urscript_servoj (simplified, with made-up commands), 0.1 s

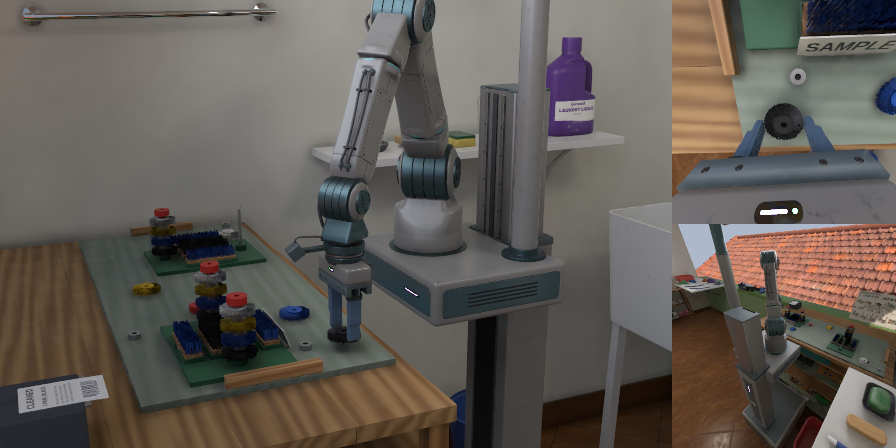R joints -48 27 -9 125 9 27 30, 370 259 930, 1 0 -100, 4 -100 0, 57. Torso joints 575. Base. Camera 896 1451 1465, -38 -89 -26, -92 40 -2
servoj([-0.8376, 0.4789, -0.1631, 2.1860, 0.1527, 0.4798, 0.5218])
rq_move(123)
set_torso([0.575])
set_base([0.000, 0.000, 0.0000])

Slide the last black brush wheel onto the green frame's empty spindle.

servoj([-0.7460, 0.3901, -0.1819, 2.2743, 0.1391, 0.4801, 0.4424])
rq_move(147)
set_base([0.000, 0.000, -0.0001])
